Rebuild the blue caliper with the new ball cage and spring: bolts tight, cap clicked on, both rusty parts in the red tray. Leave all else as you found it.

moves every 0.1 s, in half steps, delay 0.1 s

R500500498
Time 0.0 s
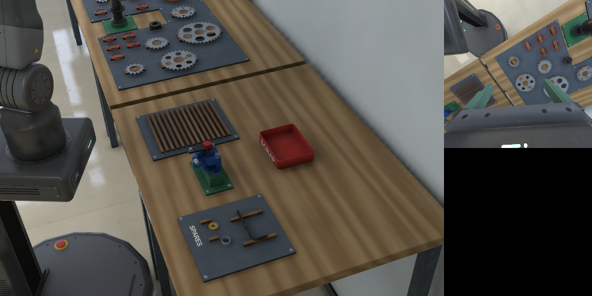C539 R427673640500600500508500600110e382580566

B500496500
B501487500
B501475500
B501462500
B502451499
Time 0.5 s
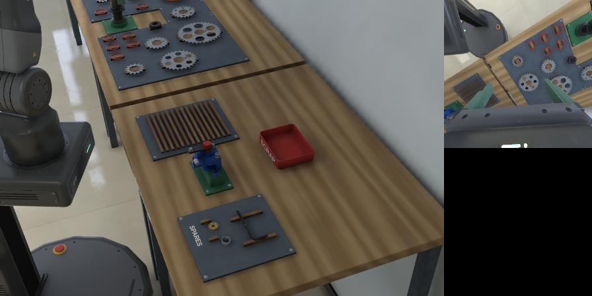C539 R427673633500600500508500600110e382580561

B502443499
B503439499
B503436500
B503436500
B502439500
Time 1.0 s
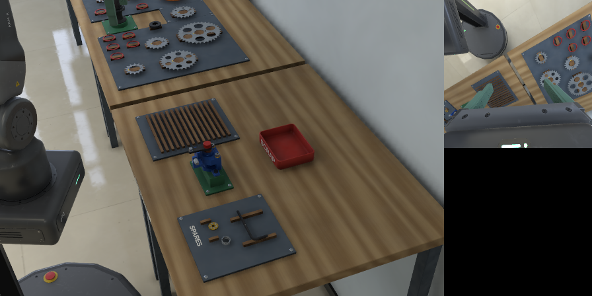C539 R426673601500600500508500600110e381580530

B502445499
B502453499
B502464500
B501475500
B500488500
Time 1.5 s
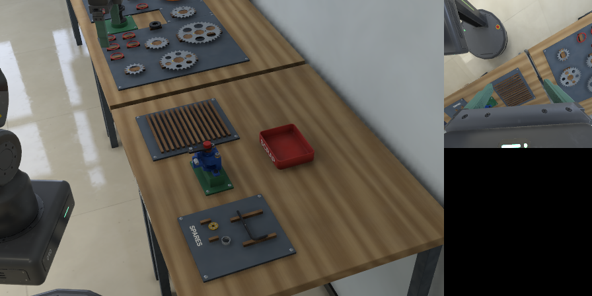C539 R425673575500600500508500600110e380580503

R500500502
hold
hold
hold
hold
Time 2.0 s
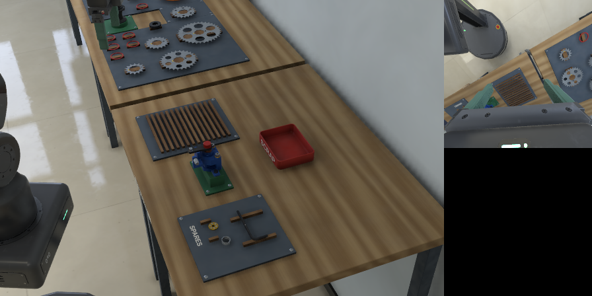C539 R425673574500600500508500600110e380580500

hold
R517500481500496500460
R538502461500494500460
R557504443500490500460
R570506433500486500460
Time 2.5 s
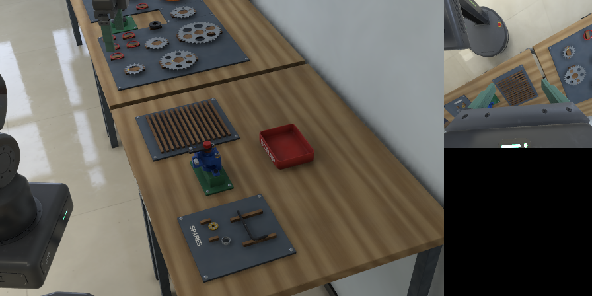C539 R430673568500600500505500600089e380580499

R576506424500486500460
R580506421500486500460
R580506421500486498473
R580508423500486498500
R578508423500484500500
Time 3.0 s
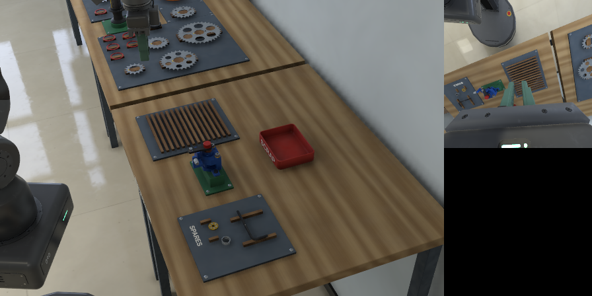C539 R453676547500600500490500600016e386580494

R578506423500484500500
R580506421500486498500
R580506421500486498500
R578508423498486498500
R578506425498486498500
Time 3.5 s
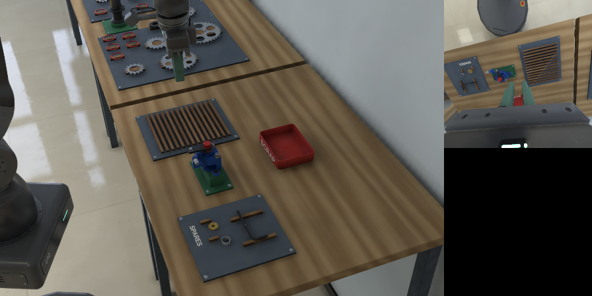C539 R472677528500600501478499598016e394581493

R571506431500486500500
R562506436500488500500
R545504454500492498500
R529502471500494498500
R515498483
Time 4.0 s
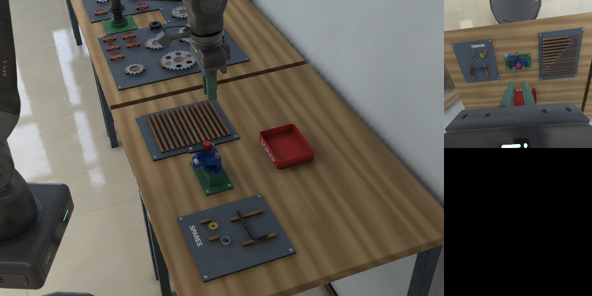C539 R488679513500600501468499595016e405584492

R507500491
hold
R498498498
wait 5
R496498499
hold
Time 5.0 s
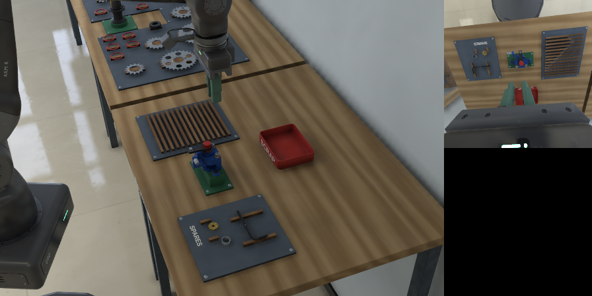C539 R490679511500600500467500594016e407585491

hold
hold
R498502500
R498512500e500514502
R498528498e500532500
R498542498e500544500
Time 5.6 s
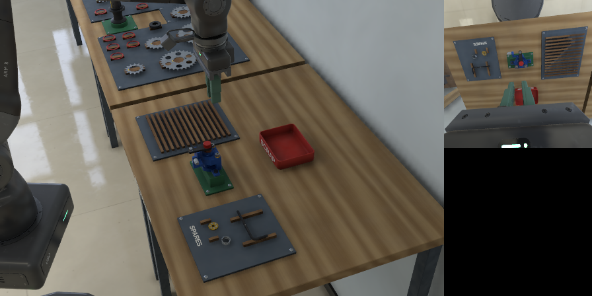C539 R490680511500600500467500594016e407586491

R500550498e502546502
R498552498e504544501
R498546498e502542502
R498538498e500540500
R498538498e500540500
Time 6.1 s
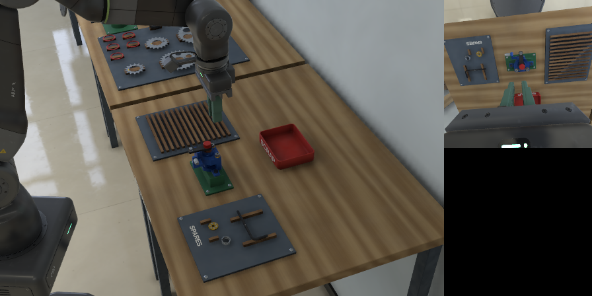C539 R490695511500600500467500594016e407600492

R498536498e498540500
R498538498e500542500
R498538498e500542500
R498532500e498540500
R498518500e496530499
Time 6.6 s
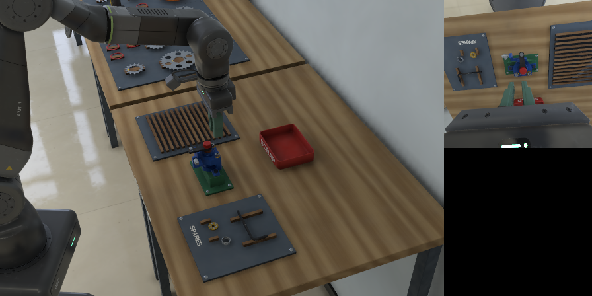C539 R490704511500600500467500594016e407608492

hold
hold
hold
hold
hold
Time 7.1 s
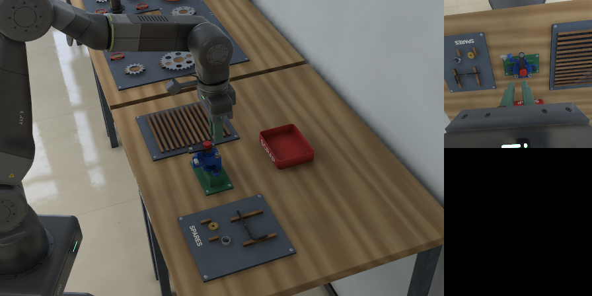C539 R490707511500600500467500594016e406612491

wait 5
R499504496500522500500
R501512494500548500500
R503520493500574500500
R503524491500594500500
R500526490498602500500
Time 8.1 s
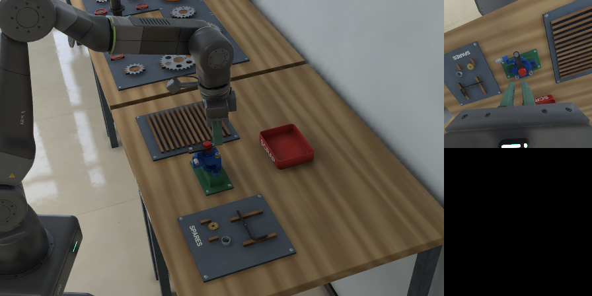C539 R490709510500600500499500600016e408613492

R500526490500604498500
R499524492500598498500
R497522494500588500500
R497518494500572500500
R497512496500558498500
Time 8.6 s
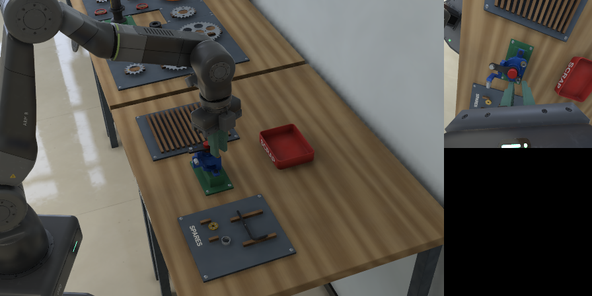C539 R491716508500600500578500563016e411614492

R495508497500544498500
R496506499500534500500
R496504499500522500500
R498502498500512500484
hold
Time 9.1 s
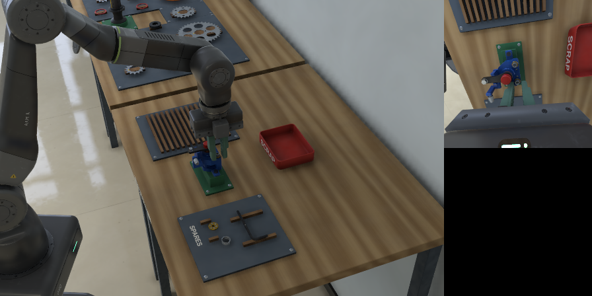C539 R490719508500600499596500529016e411614493

hold
hold
hold
hold
hold
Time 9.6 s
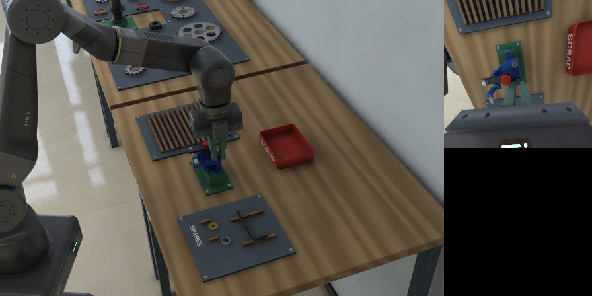C539 R490719508500600499596500527009e411614493

hold
R500498500500456500500
R502498502500410500500
R505498503500390500500
R503498506500388500500
R501498506500388502500
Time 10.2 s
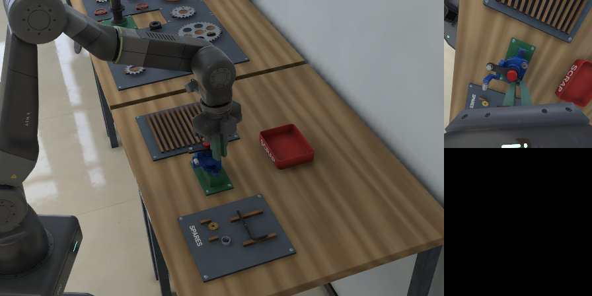C539 R491719509501600499554500584009e412615493

R499498506500388502500
R499498506500388500500
R497498505500394500500
R496498503500432500500
hold
